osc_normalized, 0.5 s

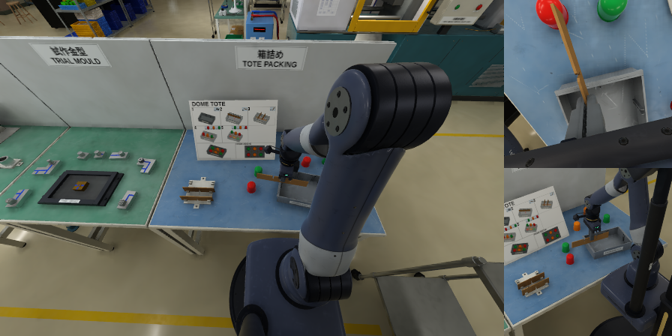R 409 37 109, 0 1 -100, 99 -17 0, 2. Base. Camera 14 156 713, 59 2 -81, 3 -100 0

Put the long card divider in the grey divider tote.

[-0.027, -0.500, -0.029, -0.001, -0.001, -0.041, 1.00, 0.000, 0.000, 0.000]
